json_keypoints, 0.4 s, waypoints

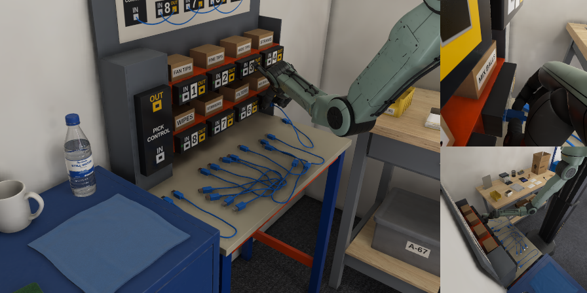R 737 -315 93, 51 0 -86, 1 -100 1, 2, tips 20 41 128, 24 71 131, 8 55 75, -14 51 67. Base. Camera -176 830 714, 63 -61 -48, -69 -72 2
{"arm": {"points": [675.5, -315.1, 196.6, 736.8, -304.1, 93.4, 737.0, -326.5, 93.6], "thumb": [19.8, 41.4, 127.6], "index": [24.0, 71.1, 131.0], "middle": [7.9, 54.5, 75.4], "ring": [-13.6, 51.3, 67.1]}, "base": [0.0, 0.0, 0.000]}

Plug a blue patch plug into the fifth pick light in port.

{"arm": {"points": [674.1, -313.4, 203.5, 735.3, -301.5, 100.3, 735.7, -325.5, 100.5], "thumb": [19.9, 40.4, 127.6], "index": [23.8, 71.7, 131.0], "middle": [7.9, 54.6, 75.5], "ring": [-13.5, 50.6, 67.9]}, "base": [0.1, 0.0, 0.000]}
